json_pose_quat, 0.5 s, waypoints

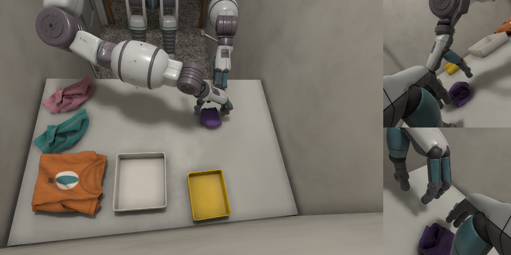R 610 201 60, 11 -1 -99, 1 100 -1, 97, tips 21 -1 153, 30 117 155, 6 116 155. L 488 250 74, 37 -4 -93, -92 10 -37, 42, tips 21 -27 153, 30 -89 155, 6 -89 155. Base. Camera 1018 -44 822, -40 18 -90, 15 98 13
{"right": {"position": [0.610, 0.201, 0.060], "rotation": [0.055, 0.003, 0.999, -0.003], "gripper": 0.097, "thumb": [0.021, -0.001, 0.153], "index": [0.030, 0.117, 0.155], "middle": [0.006, 0.116, 0.155]}, "left": {"position": [0.488, 0.250, 0.074], "rotation": [0.129, -0.655, 0.731, -0.140], "gripper": 0.042, "thumb": [0.021, -0.027, 0.153], "index": [0.030, -0.089, 0.155], "middle": [0.006, -0.089, 0.155]}, "base": [0.000, 0.000, 0.000]}

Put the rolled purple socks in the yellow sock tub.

{"right": {"position": [0.613, 0.200, 0.024], "middle": [0.006, 0.117, 0.155]}}
